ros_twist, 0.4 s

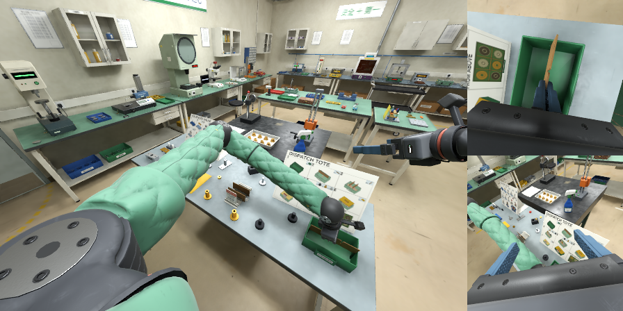R 673 -63 526, 56 63 -54, 76 -65 4, 110. L 658 -98 89, 23 -32 -92, -97 2 -25, 2. Base. Camera 138 49 758, 67 47 -57, 57 -82 -1

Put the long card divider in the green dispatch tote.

right_twist: {linear: {x: 0.000, y: 0.000, z: 0.000}, angular: {x: 0.00, y: 0.00, z: 0.00}}
right_gripper: {position: 0.110}
left_twist: {linear: {x: 0.016, y: -0.001, z: -0.007}, angular: {x: 0.00, y: 0.37, z: 0.00}}
left_gripper: {position: 0.000}
cmd_vel: {linear: {x: 0.000, y: 0.000}, angular: {z: 0.000}}
